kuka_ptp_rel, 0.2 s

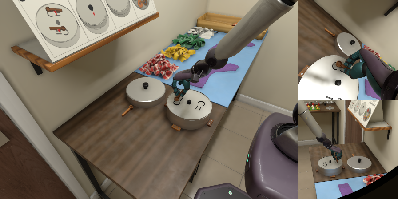R joints 49 33 27 124 -22 -8 -6, 475 -131 942, 1 0 -100, 100 -2 1, 5, tips 15 36 124, 24 56 126, 6 57 125, -10 42 56, -22 42 51. Torso joints 743. Base. Camera 226 444 1465, 44 -60 -67, -82 -57 -3

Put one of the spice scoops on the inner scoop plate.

PTP_REL {A1 -1.30, A2 1.13, A3 -1.58, A4 0.10, A5 0.45, A6 -1.67, A7 -0.46}
GRIP(0.0)
